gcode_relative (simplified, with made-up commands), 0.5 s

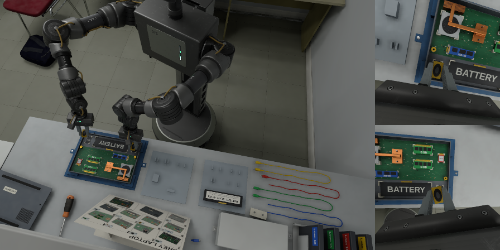R 657 -170 127, 35 5 -94, 57 -81 17, 23. L 568 55 57, 30 12 -95, 36 -93 0, 23. Base. Camera 797 532 1239, -37 -23 -90, -53 85 0

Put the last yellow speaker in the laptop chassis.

T1 G91 G1 X0.0 Y0.0 Z0.0 A0.0 B0.0 C0.0 S18.2
T2 G91 G1 X0.5 Y-0.2 Z-6.7 A0.0 B0.0 C0.0 S18.1
